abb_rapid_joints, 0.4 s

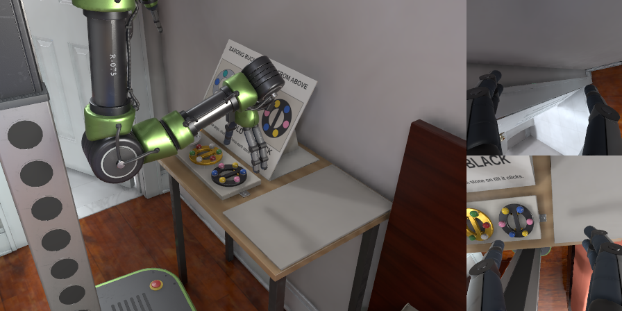R joints -1 -14 124 43 -108 98, 353 -145 140, 1 0 -100, 12 -99 0, 126, tips 0 -75 146, 12 70 147, -12 70 148. L joints 57 28 89 9 -107 12, 452 762 259, 41 63 -66, -16 -66 -73, 126, tips 0 75 145, 12 -74 147, -12 -74 147. Torso joints 694. Base. Camera -102 -991 749, 38 75 -54, 89 -45 -1
T_ROB_R: MoveAbsJ [-0.8,-14.4,124.2,42.6,-108.5,98.2], vmax, fine, tool0;
T_ROB_R: g_MoveTo 126.1;
T_ROB_R: Set_thumb [0.0,-74.9,145.6];
T_ROB_R: Set_index [11.5,69.8,147.1];
T_ROB_R: Set_middle [-11.5,69.6,147.7];
T_ROB_L: MoveAbsJ [57.1,27.8,88.6,9.1,-106.7,12.3], vmax, fine, tool0;
T_ROB_L: g_MoveTo 126.1;
T_ROB_L: Set_thumb [0.0,75.2,145.4];
T_ROB_L: Set_index [11.5,-74.1,146.5];
T_ROB_L: Set_middle [-11.5,-74.1,146.5];
Set_torso [693.8];
Set_base [0.0,0.0,0.0];

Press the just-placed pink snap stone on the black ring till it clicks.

T_ROB_R: MoveAbsJ [5.6,-17.0,126.8,42.1,-106.7,100.7], vmax, fine, tool0;
T_ROB_R: Set_thumb [0.0,-75.4,145.7];
T_ROB_R: Set_index [11.5,73.8,146.3];
T_ROB_R: Set_middle [-11.5,73.9,146.4];
T_ROB_L: MoveAbsJ [57.1,27.8,88.5,9.1,-106.7,12.3], vmax, fine, tool0;
Set_base [0.1,0.0,0.0];
